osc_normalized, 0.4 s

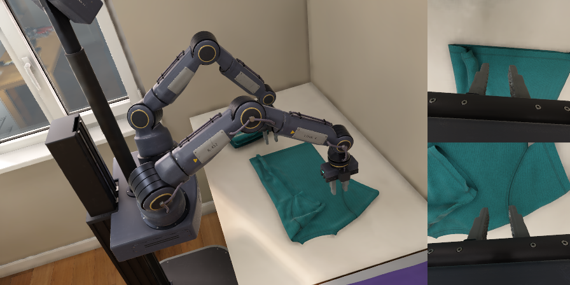R 644 -177 88, 1 0 -100, 100 0 1, 31. L 523 184 87, 0 0 -100, 100 0 0, 30. Base. Camera 227 -988 1048, 4 80 -60, 96 -20 -20

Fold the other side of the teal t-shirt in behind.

[-0.010, 0.000, 0.007, 0.000, 0.000, 0.000, 0.44, -0.009, 0.000, 0.006, 0.000, 0.000, 0.000, 0.45, 0.061, 0.001, -0.001]
